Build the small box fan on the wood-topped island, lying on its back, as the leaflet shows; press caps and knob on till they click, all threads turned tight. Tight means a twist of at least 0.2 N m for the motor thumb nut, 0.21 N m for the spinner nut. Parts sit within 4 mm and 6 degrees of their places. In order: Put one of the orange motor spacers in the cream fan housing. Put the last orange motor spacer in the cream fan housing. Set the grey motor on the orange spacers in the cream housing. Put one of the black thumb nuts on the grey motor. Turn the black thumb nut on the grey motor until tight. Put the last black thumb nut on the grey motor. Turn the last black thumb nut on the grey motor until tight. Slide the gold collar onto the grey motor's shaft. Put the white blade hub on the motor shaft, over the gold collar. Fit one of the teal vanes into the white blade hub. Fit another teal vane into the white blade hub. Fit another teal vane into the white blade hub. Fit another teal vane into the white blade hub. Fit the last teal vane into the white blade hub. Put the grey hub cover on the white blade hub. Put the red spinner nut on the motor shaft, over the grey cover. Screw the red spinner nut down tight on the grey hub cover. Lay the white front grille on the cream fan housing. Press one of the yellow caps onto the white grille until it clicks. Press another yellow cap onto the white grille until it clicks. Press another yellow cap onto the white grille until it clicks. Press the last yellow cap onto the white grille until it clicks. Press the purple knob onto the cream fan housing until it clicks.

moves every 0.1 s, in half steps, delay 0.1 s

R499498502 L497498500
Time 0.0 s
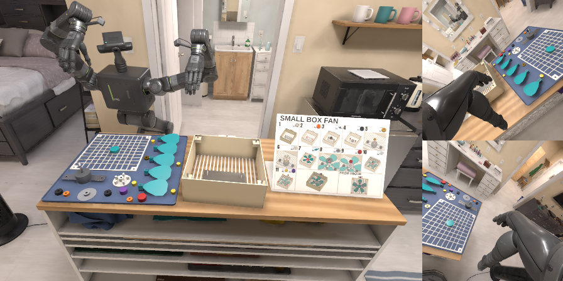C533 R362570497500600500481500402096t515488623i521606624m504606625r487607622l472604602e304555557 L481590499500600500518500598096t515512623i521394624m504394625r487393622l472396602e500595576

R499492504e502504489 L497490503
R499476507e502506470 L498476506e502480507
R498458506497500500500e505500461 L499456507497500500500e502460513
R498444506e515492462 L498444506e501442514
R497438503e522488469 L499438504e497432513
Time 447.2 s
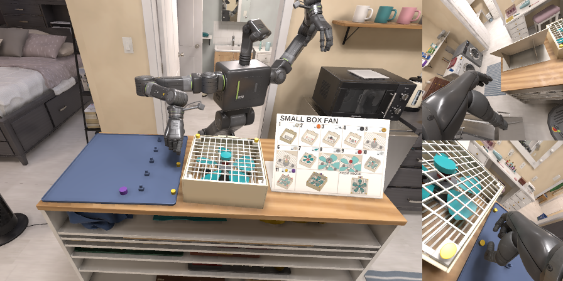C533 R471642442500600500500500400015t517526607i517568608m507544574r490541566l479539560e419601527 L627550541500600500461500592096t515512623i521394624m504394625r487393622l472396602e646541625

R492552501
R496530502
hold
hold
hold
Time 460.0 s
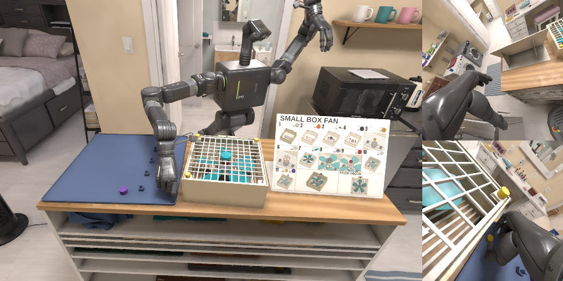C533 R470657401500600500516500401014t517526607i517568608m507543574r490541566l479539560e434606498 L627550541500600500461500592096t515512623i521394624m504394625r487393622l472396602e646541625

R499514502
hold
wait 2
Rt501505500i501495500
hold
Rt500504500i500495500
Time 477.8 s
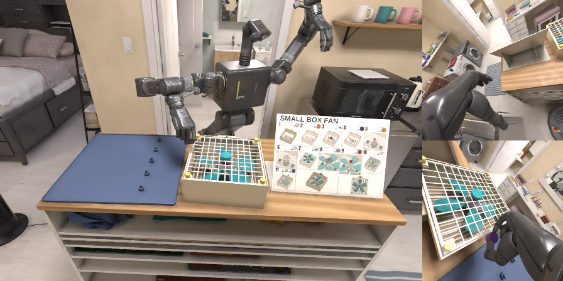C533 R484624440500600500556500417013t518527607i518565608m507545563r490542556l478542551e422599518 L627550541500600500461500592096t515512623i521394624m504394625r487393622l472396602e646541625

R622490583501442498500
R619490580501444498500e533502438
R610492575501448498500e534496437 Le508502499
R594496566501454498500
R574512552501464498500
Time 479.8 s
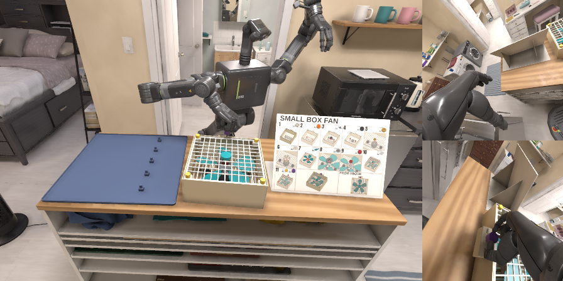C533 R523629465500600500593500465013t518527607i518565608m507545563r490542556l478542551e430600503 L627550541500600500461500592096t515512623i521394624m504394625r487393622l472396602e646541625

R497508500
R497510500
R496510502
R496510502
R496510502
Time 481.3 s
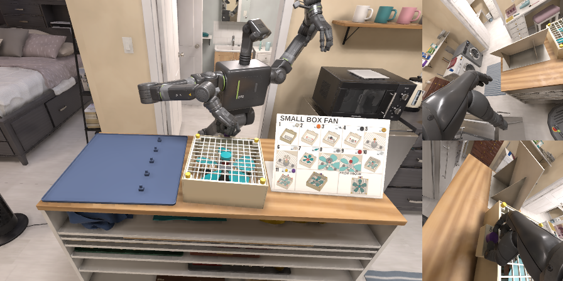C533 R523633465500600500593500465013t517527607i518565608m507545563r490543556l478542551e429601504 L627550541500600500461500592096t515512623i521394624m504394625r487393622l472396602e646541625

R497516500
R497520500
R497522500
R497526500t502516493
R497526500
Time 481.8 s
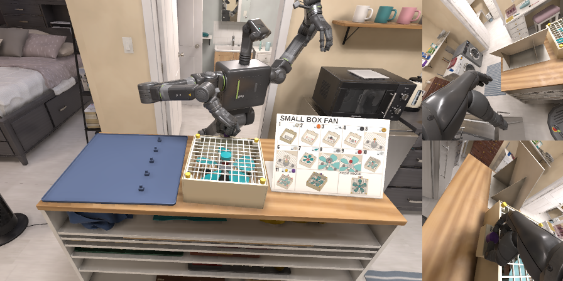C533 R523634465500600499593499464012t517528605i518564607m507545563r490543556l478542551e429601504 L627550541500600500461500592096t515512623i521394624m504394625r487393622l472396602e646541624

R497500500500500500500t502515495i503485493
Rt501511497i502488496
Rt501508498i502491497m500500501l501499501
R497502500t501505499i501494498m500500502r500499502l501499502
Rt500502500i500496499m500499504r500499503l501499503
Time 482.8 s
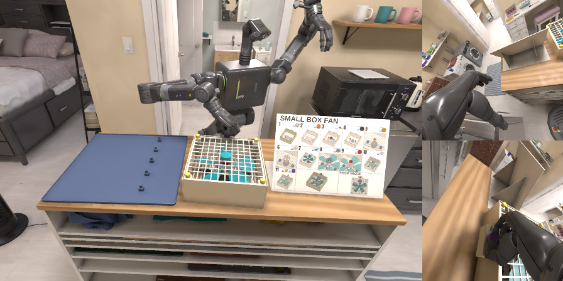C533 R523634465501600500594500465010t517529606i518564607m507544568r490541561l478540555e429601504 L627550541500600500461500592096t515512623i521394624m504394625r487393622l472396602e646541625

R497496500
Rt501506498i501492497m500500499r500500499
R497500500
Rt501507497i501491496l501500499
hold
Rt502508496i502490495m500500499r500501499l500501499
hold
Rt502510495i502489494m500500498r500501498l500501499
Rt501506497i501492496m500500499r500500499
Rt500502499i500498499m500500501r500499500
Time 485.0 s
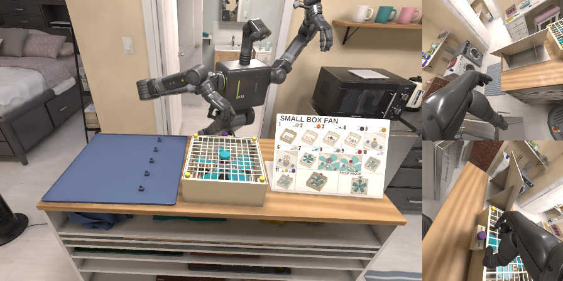C533 R513615467501600499594499465030t517516607i516577608m507544574r490541564l478540558e427599508 L627550541500600500461500592096t515512623i521394624m504394625r487393622l472396602e646541625

R422448514t500505500r500499501l501499501
R444464509r500499501
R462474507
R479488506
hold
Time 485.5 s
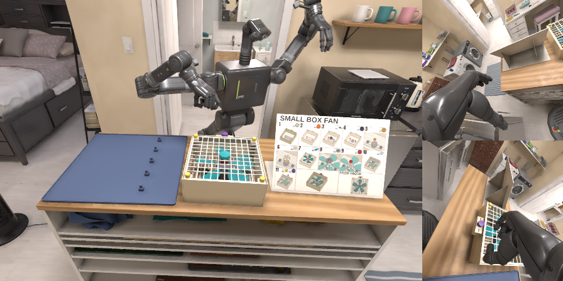C533 R498604470501600500594499465021t516522607i517572608m507544574r490540565l479539559e423599516 L627550541500600500461500592096t515512623i521394624m504394625r487393622l472396602e646541625

hold
hold
hold
hold
hold
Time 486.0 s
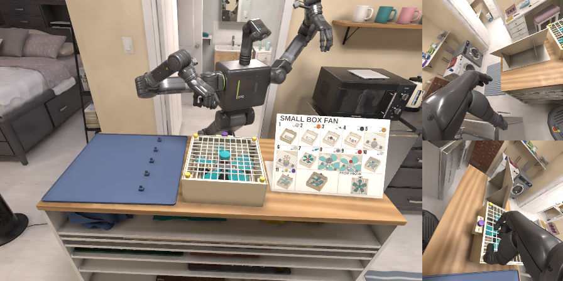C533 R498604470500600500594500465021t516522607i517572608m507544574r490540565l479539559e423599516 L627550541500600500461500592096t515512623i521394624m504394625r487393622l472396602e646541625

hold
hold
hold
hold
hold
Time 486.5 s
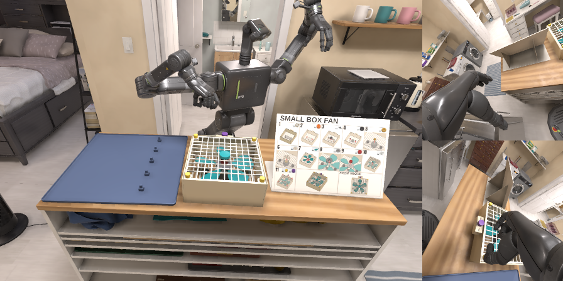C533 R498604470500600500594500465021t516522607i517572608m507544574r490540565l479539559e423599516 L627550541500600500461500592096t515512623i521394624m504394625r487393622l472396602e646541625

done
